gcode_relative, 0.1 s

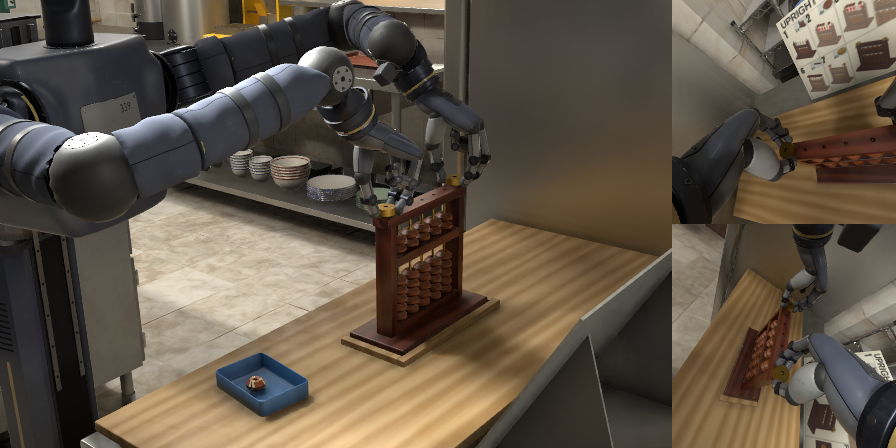R 551 45 230, 0 0 -100, 44 90 0, 21, tips 15 30 124, 24 65 125, 7 67 125, -9 40 59, -21 39 54. L 591 218 230, -1 1 -100, -99 -14 0, 20, tips 16 -28 124, 24 -63 126, 7 -63 126, -10 -40 61, -21 -39 56. Base. Camera 1025 -986 614, -44 83 -34, 89 46 -3

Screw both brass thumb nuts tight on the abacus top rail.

T1 G91 G1 X-0.4 Y0.3 Z-0.1 A0.0 B0.1 C-10.0 S6.3
T1 M100 (middle) -0.3 -1.0 -0.2
T2 G91 G1 X0.2 Y0.0 Z-0.4 A0.0 B-0.1 C-9.4 S5.3
T2 M100 (ring) 0.0 0.0 -1.2
